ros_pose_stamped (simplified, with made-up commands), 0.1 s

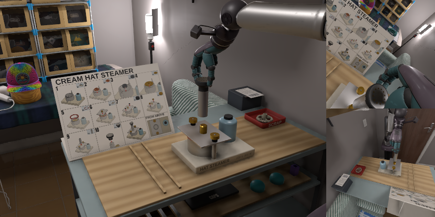R 551 116 288, 0 0 -100, 100 -9 0, 46, tips 15 15 125, 24 76 126, 6 76 125, -10 43 56, -22 42 51. Base. Camera -161 690 586, 79 -47 -40, -52 -85 -2
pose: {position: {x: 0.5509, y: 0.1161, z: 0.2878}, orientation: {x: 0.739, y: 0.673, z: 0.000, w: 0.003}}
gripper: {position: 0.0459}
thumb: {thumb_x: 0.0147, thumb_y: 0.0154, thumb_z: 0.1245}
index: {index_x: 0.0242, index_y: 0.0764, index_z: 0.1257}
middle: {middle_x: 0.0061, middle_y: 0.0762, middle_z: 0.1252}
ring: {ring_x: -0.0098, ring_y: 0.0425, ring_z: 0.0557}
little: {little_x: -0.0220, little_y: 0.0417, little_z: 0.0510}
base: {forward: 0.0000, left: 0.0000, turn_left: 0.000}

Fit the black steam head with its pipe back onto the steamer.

pose: {position: {x: 0.5413, y: 0.1182, z: 0.2751}, orientation: {x: 0.739, y: 0.674, z: -0.002, w: 0.001}}
gripper: {position: 0.0315}
thumb: {thumb_x: 0.0170, thumb_y: 0.0373, thumb_z: 0.1205}
index: {index_x: 0.0228, index_y: 0.0633, index_z: 0.1236}
middle: {middle_x: 0.0064, middle_y: 0.0642, middle_z: 0.1223}
ring: {ring_x: -0.0099, ring_y: 0.0420, ring_z: 0.0560}
little: {little_x: -0.0217, little_y: 0.0417, little_z: 0.0509}
base: {forward: -0.0001, left: 0.0000, turn_left: 0.000}
